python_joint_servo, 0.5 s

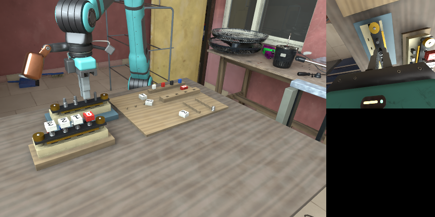R joints 59 11 94 0 75 45, 419 -606 91, 0 0 -100, 97 -26 0, 12. Camera 1017 -971 402, -55 69 -47, 77 64 5
arm.servo_j([1.037, 0.195, 1.635, 0.001, 1.311, 0.793])
arm.gripper.move(0.012)

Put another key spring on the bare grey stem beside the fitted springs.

arm.servo_j([1.037, 0.198, 1.656, 0.001, 1.286, 0.793])
arm.gripper.move(0.010)
